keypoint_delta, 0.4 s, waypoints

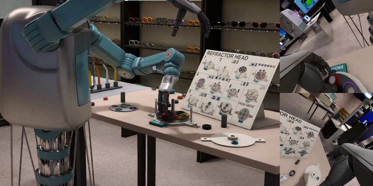R 182 110 1560, 0 100 0, 99 0 -10, 96, tips 15 -12 123, 21 106 124, 4 106 125. L 100 421 1672, 0 100 0, 27 0 96, 35, tips 15 -21 124, 24 -72 126, 6 -72 126. Base. Camera 1340, 0 21 98, 100 0 0

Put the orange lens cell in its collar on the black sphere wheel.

R500501499 L497438513498501505496500496t500500500i500500500m500500500 B500500500
